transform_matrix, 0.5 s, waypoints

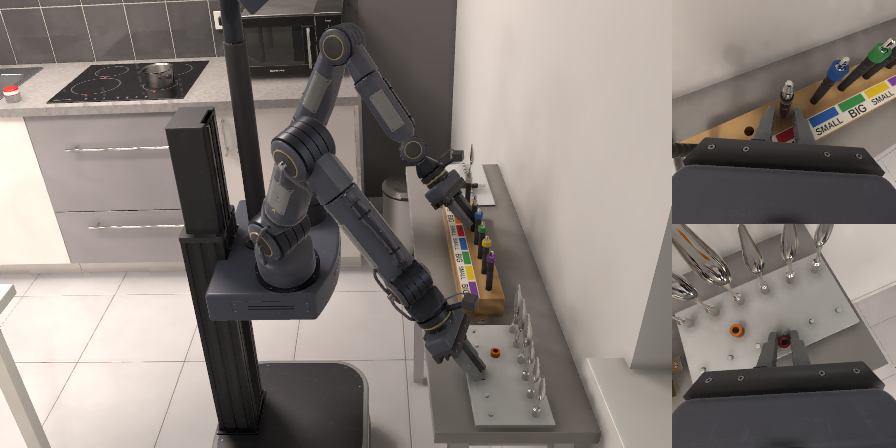R 467 -502 26, 58 -21 -79, -34 -94 0, 18. L 510 -35 80, 62 -35 -71, -50 -87 -1, 25. Base. Camera 288 -1411 916, -7 85 -52, 100 5 -5
right matrix: 0.745 -0.336 0.577 0.467 -0.266 -0.942 -0.205 -0.502 0.612 0.000 -0.791 0.026; gripper: 0.018
left matrix: 0.608 -0.501 0.616 0.510 -0.357 -0.866 -0.351 -0.035 0.709 -0.006 -0.706 0.080; gripper: 0.025
base: 0.000 0.000 0.000

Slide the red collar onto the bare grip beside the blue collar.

right matrix: 0.761 -0.267 0.591 0.473 -0.212 -0.964 -0.162 -0.403 0.613 -0.002 -0.790 0.092; gripper: 0.015
left matrix: 0.834 -0.355 0.421 0.474 -0.290 -0.933 -0.213 0.054 0.469 0.055 -0.882 0.125
